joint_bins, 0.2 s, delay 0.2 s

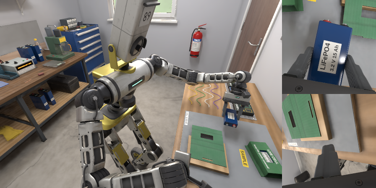R joints 35 30 -22 103 -98 96 -151, 434 -104 82, -3 69 -73, 25 -70 -67, 0. L joints 51 44 -27 84 -103 102 -53, 510 284 96, 10 -39 -91, -97 -24 0, 58. Torso joints 324. Base. Camera 508 -459 646, -52 64 -56, 79 62 -2

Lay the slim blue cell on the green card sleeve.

128 128 128 128 128 128 128 0 123 124 126 154 114 122 185 110 128 128 128 128
